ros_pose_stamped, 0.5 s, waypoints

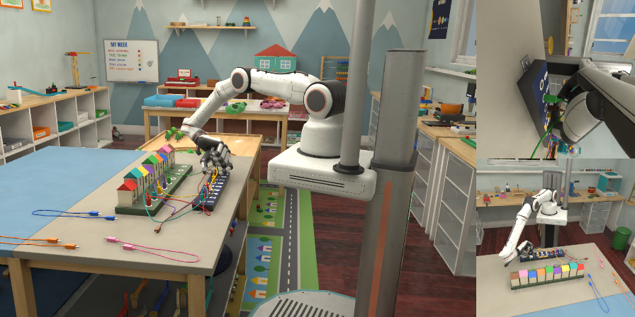R 510 -64 808, -32 76 -57, -94 -32 10, 0, tips 23 53 154, 26 81 157, 9 64 89, -14 61 80, -31 59 73. Base. Camera -274 1303 1338, 43 -86 -28, -89 -45 2
pose: {position: {x: 0.5101, y: -0.0640, z: 0.8079}, orientation: {x: -0.708, y: 0.534, z: 0.399, w: 0.233}}
gripper: {position: 0.0000}
thumb: {thumb_x: 0.0233, thumb_y: 0.0525, thumb_z: 0.1541}
index: {index_x: 0.0260, index_y: 0.0807, index_z: 0.1572}
middle: {middle_x: 0.0094, middle_y: 0.0636, middle_z: 0.0891}
ring: {ring_x: -0.0143, ring_y: 0.0609, ring_z: 0.0798}
little: {little_x: -0.0315, little_y: 0.0593, little_z: 0.0726}
base: {forward: 0.0000, left: 0.0000, turn_left: 0.000}

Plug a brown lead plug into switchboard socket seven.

pose: {position: {x: 0.5101, y: -0.0640, z: 0.7959}, orientation: {x: -0.709, y: 0.534, z: 0.398, w: 0.233}}
gripper: {position: 0.0002}
thumb: {thumb_x: 0.0283, thumb_y: 0.0815, thumb_z: 0.1371}
index: {index_x: 0.0317, index_y: 0.0525, index_z: 0.1380}
ring: {ring_x: -0.0144, ring_y: 0.0619, ring_z: 0.0793}
little: {little_x: -0.0302, little_y: 0.0591, little_z: 0.0725}
base: {forward: 0.0000, left: 0.0003, turn_left: 0.000}
